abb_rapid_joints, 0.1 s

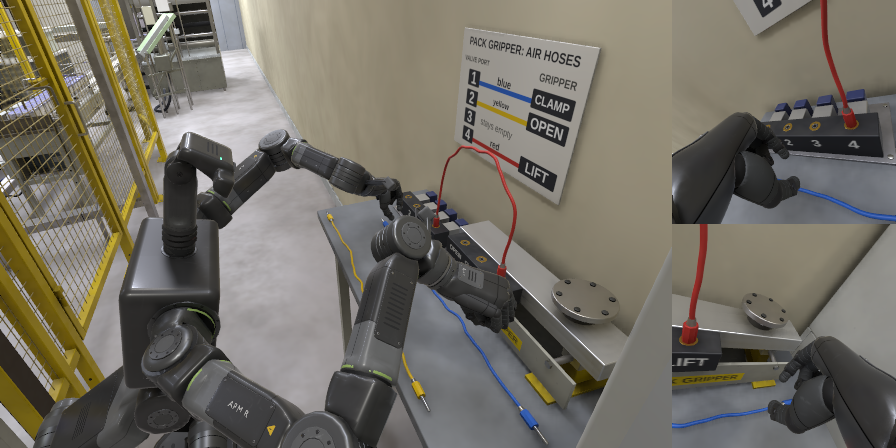R joints 120 55 -75 105 -126 99 -102, 607 -319 992, 28 -2 -96, 78 -58 24, 14, tips 15 26 124, 15 68 125, 6 44 74, -10 40 66, -21 40 59. L joints 129 31 -97 101 59 -96 104, 630 152 941, 28 2 -96, -78 -58 -24, 14, tips 15 -27 125, 15 -67 126, 6 -44 74, -10 -40 66, -21 -40 59. Torso joints 115. Base. Camera 265 -716 1498, 19 83 -53, 96 -26 -7
T_ROB_R: MoveAbsJ [120.3,55.0,-74.8,105.4,-125.7,98.6,-101.8], vmax, fine, tool0;
T_ROB_R: g_MoveTo 14.4;
T_ROB_R: Set_thumb [15.0,26.3,124.2];
T_ROB_R: Set_index [15.4,67.5,125.2];
T_ROB_R: Set_middle [5.9,43.7,73.8];
T_ROB_R: Set_ring [-10.2,39.9,66.1];
T_ROB_R: Set_little [-21.1,39.6,59.3];
T_ROB_L: MoveAbsJ [129.4,31.5,-96.8,101.2,58.9,-95.9,104.0], vmax, fine, tool0;
T_ROB_L: g_MoveTo 13.7;
T_ROB_L: Set_thumb [14.6,-26.6,124.6];
T_ROB_L: Set_index [15.2,-66.8,125.9];
T_ROB_L: Set_middle [6.5,-43.7,73.8];
T_ROB_L: Set_ring [-9.8,-39.9,66.2];
T_ROB_L: Set_little [-21.5,-39.6,59.1];
Set_torso [115.1];
Set_base [0.0,0.0,0.0];

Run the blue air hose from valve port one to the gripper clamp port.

T_ROB_R: MoveAbsJ [120.8,55.7,-76.9,104.3,-125.8,98.1,-111.6], vmax, fine, tool0;
T_ROB_R: g_MoveTo 14.3;
T_ROB_R: Set_thumb [14.8,26.1,124.1];
T_ROB_R: Set_index [15.2,67.2,125.1];
T_ROB_R: Set_middle [5.8,43.6,73.5];
T_ROB_R: Set_ring [-10.3,39.9,65.5];
T_ROB_R: Set_little [-20.7,39.5,59.3];
T_ROB_L: MoveAbsJ [130.4,31.1,-98.4,100.2,60.4,-96.3,94.6], vmax, fine, tool0;
T_ROB_L: g_MoveTo 13.5;
T_ROB_L: Set_thumb [15.0,-25.9,124.6];
T_ROB_L: Set_index [15.1,-66.5,125.8];
T_ROB_L: Set_middle [6.4,-43.7,74.0];
T_ROB_L: Set_ring [-9.9,-39.8,65.7];
T_ROB_L: Set_little [-21.3,-39.6,59.1];
Set_base [0.0,0.2,0.0];
